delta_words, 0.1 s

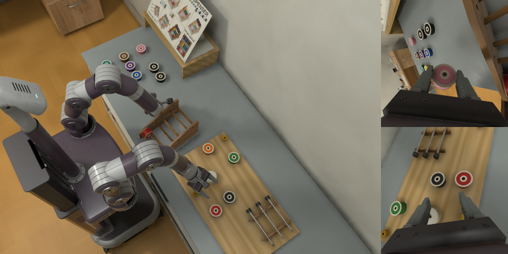R 125 1451 392, 58 79 -22, -52 15 -84, 69. L -175 1388 811, -23 76 60, -3 61 -79, 55. Base. Camera 1548, 2 90 43, 100 -2 0

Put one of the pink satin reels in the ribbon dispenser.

R right 23 down 10 near 54 tipnear 12 cw 4 tipright 8 L right 8 up 2 near 60 tipnear 6 cw 13 tipleft 12 close 9 B500500500
